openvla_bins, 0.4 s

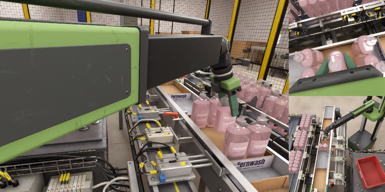R 335 53 670, 36 84 40, 20 35 -92, 48. Camera 425, 3 -93 -36

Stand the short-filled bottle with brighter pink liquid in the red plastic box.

129 98 117 128 128 128 98
